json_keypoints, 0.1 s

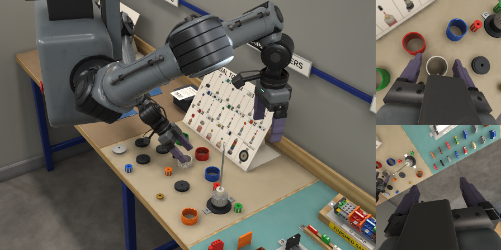R 446 -295 488, 0 0 -100, 0 -100 0, 94. L 380 192 55, 58 -35 -73, -52 -85 0, 72. Base. Camera -47 -1212 1160, 24 80 -55, 96 -27 3
{"right": {"points": [445.8, -295.2, 608.1, 445.9, -238.2, 488.1, 445.8, -352.2, 488.2]}, "left": {"points": [309.9, 234.3, 143.5, 355.7, 152.7, 55.4, 403.7, 231.5, 55.6]}, "base": [0.0, 0.0, 0.000]}

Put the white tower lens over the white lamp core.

{"right": {"points": [445.7, -295.2, 608.0, 445.8, -238.2, 488.0, 445.7, -352.2, 488.1]}, "left": {"points": [309.0, 234.1, 141.6, 354.7, 152.5, 53.5, 402.7, 231.4, 53.7]}, "base": [0.0, 0.1, 0.000]}
